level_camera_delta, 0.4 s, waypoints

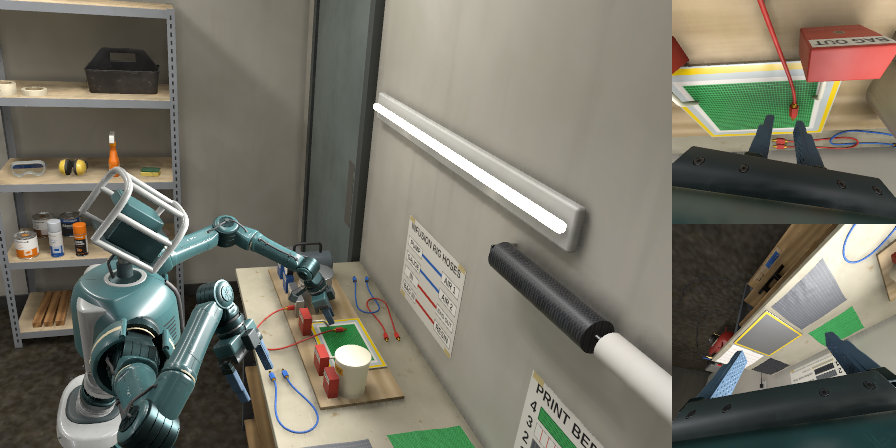R -115 810 1026, 45 88 -15, 31 1 95, 110. L 59 1040 1665, 41 91 12, -3 -12 99, 29. Base. Camera 1137, 3 39 92, 100 -7 0

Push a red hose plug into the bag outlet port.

R500500500 L510510516504476499500 B500500500
